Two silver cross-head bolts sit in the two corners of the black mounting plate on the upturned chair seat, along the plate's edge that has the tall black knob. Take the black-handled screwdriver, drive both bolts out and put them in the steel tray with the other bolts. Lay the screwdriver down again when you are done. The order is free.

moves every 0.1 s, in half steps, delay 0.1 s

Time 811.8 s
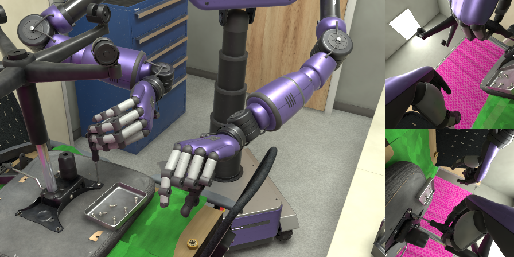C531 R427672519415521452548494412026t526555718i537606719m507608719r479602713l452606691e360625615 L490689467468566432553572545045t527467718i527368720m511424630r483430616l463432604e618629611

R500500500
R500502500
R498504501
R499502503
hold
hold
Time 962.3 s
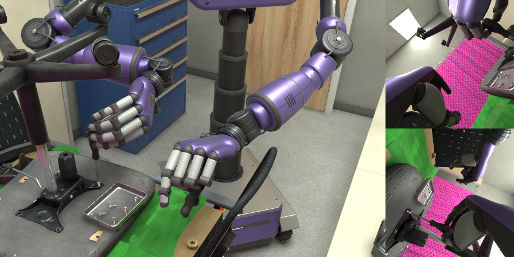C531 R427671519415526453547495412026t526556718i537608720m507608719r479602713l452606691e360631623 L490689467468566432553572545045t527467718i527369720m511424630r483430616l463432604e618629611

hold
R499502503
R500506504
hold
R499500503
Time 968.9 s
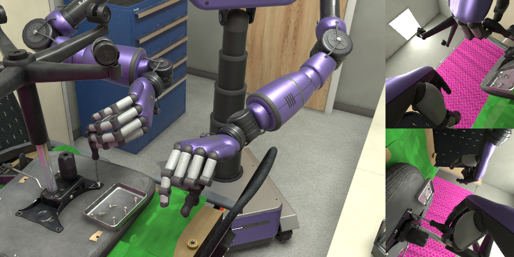C531 R427671520415525453547495412026t526555717i536607719m508608719r479602713l452606691e360632625 L490689467468566432553572545045t527467718i527368720m511424630r483430616l463432604e618629611

R499494503
R499494503
R501496502
hold
Rt502527492m500492497
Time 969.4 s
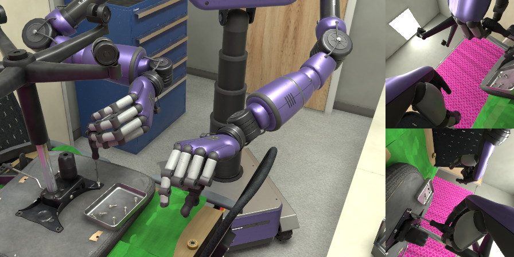C531 R427670520415525453547495412026t526555717i536607719m508608719r479602713l452606691e360632625 L490689467468566432553572545045t527467718i527368720m511424630r483430616l463432604e618629611

hold
hold
hold
R497500504
R497502504
R499504503
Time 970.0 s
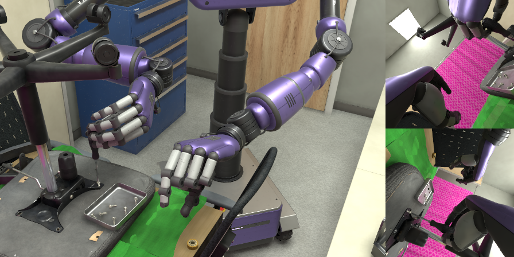C531 R427671520415525453547495412026t526555718i536607719m507608719r479602713l452606691e360631625 L490689467468566432553572545045t527467718i527369720m511424630r483430616l463432604e618629611

hold
hold
R499498503
hold
R497500504500498500500
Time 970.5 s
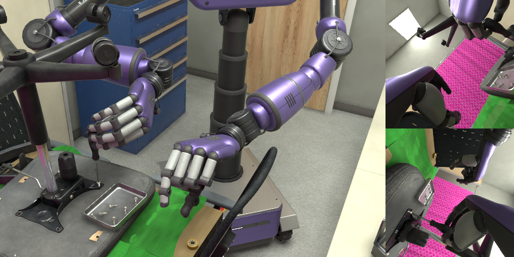C531 R427671520415525453547495412026t526555718i536607719m507608719r479602713l452606691e361632625 L490689467468566432553572545045t527467718i527368720m511424630r483430616l463432604e618629611

R496500505500488500500
R493502508500476500500
R490502512500468500500
R489502513500466500500
R487502509502466499500
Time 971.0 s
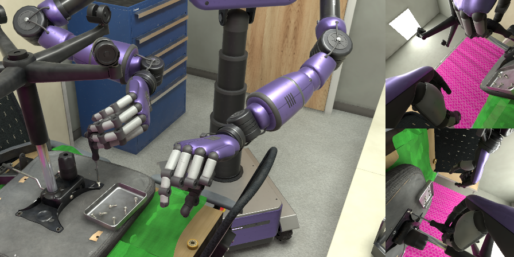C531 R427671520425525438563494422026t526555717i536607719m507608719r479602713l452606691e348610627 L490689467468566432553572545045t527467718i527368720m511424630r483430616l463432604e618629611

R487502509502466499500
R486502508502466499500
R486502508501466502500
R485502506501466502500
R485500506503464501500
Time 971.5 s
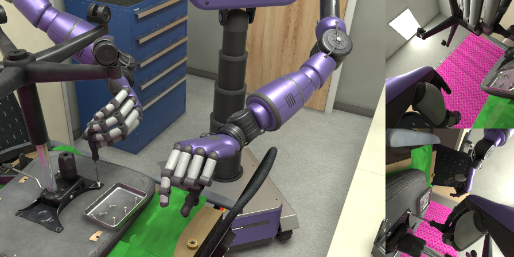C531 R426672520451525417585494448026t525555717i536607719m507608719r479602713l452606691e341572621 L490689467468566432553572545045t527467718i527369720m511424630r483430616l463432604e618629611

R482500505503462501500e508396480
R480500504501458502500e511408483
R478500501501454502500e513418486
R477502499502452504500e514436488
R478502496502454504500e512458489
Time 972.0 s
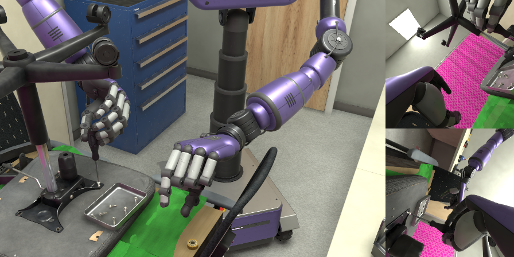C531 R425671520490525404599494488026t525555717i536607719m507608719r479602713l452606691e345543615 L490689467468566432553572545045t527467718i527368720m511424630r483430616l463432604e618629611

R479502495501454502500e510480485
R481502494501454502500e508496485
R483500493501456502500e504508486
R485502492501460502500e501522488
R487502493499466503500
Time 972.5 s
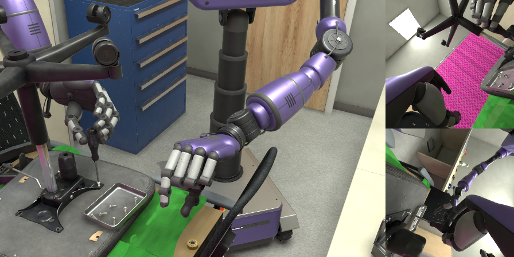C531 R424672520535525410594494534026t525555717i536607719m507608719r479602713l452606691e348539610 L490689467468566432553572545045t527467718i527369720m511424630r483430616l463432604e618629611

R491496496499480503500t505527492i500482494m500491496
R495488498
R502484504499508503500
R507484505499516503500
R511490508500530500500
